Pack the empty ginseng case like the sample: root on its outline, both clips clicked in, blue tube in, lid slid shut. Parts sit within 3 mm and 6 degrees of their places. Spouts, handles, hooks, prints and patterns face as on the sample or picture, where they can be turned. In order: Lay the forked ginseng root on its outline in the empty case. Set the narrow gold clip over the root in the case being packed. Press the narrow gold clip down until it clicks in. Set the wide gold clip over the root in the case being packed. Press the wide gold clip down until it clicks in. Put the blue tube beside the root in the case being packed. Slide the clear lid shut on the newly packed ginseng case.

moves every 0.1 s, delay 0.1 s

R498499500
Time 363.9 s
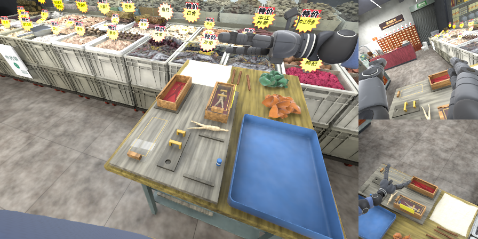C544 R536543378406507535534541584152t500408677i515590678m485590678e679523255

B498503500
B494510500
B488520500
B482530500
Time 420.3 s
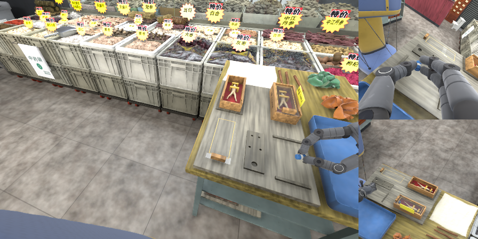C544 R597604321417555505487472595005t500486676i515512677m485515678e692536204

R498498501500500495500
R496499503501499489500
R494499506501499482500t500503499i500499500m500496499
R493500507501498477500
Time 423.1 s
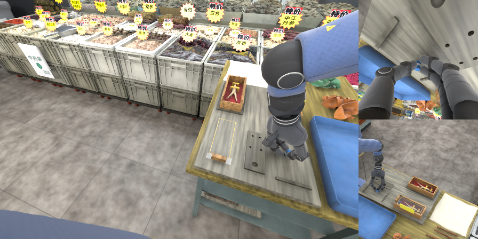C544 R591618333542591504457516589005t500486676i515511678m485515679e630475288

R498499500t500497500i500504500m500503500e491490498
Rt500496500i500505500m500504499e493492498
R499498499t500494500i500508500m500506499
R501497500500501502500t500494501i500510501
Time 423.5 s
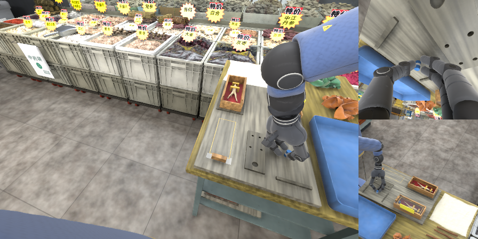C544 R591618333542591504457516589012t500482676i515515677m485518678e626470287

R504496501500502509500i500506501
R506496501500502514500
R508497501500502516500t500499500
R507498501500503517500t500499500e553527462
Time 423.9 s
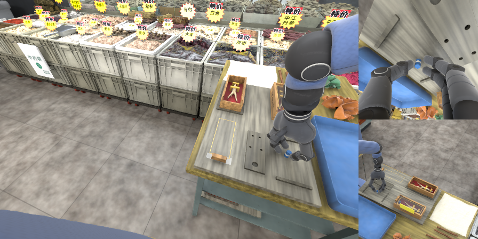C544 R593617333528596502457510590022t500477677i515522678m485522678e637472279

R507498502499503517500e550530463
R507497503499503516500
R506497503499503516500
R505497503499502513500
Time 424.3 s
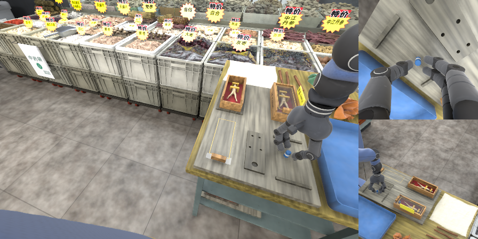C544 R595616335504600500460502592023t500477677i515522678m485522678e657482264

R502499501500501507500
hold
hold
hold
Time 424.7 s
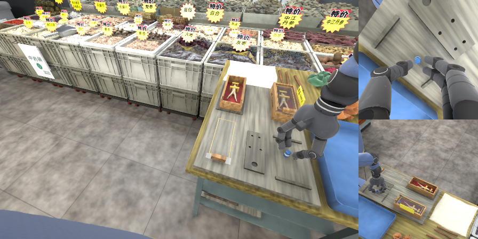C544 R596616335494600499461499592023t500477677i515522678m485522678e664488257

Rt500506500i500494500m500495500
hold
Rt500506500i500494500m500495500
Rt500501500i500499500m500498500
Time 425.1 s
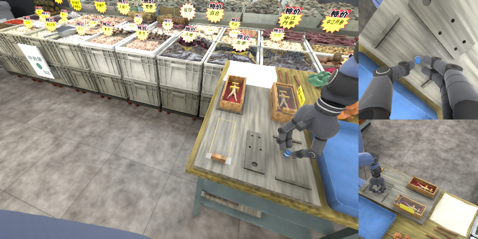C544 R596616335494600499461499592014t500482677i515518678m485518678e664488257

Rt500504499i500497499m500497499
Rt500507497i500494498m500495498
Rt500509497i500493498m500494498
R499499499
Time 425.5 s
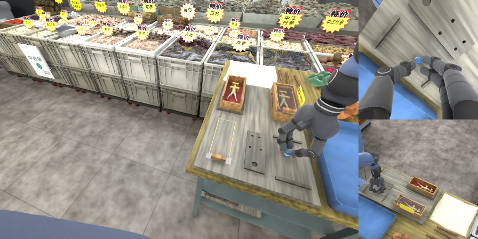C544 R596616335494600499461499592007t500485676i515516678m485514677e664488257

Rt500505498i500492497
hold
Rt500503499i500492497
Rt500503499
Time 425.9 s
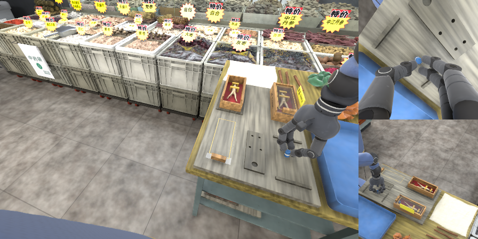C544 R596616335494600499461499592005t500487676i515516679m485511676e664488257

hold
Rt500502500i500493498m500501501
R499497500
R498494500t500502499i500494498
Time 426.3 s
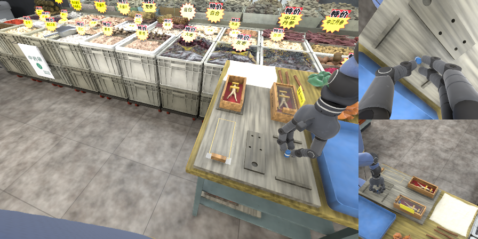C544 R596616335494600499461499592006t500486676i515516679m485512677e664488257

R498489500t500502499i500495498m500501500
R499484500t500501499i500496498m500502500
R498477501i500497499e496489493
R497466504499500500500i500496499e492482492
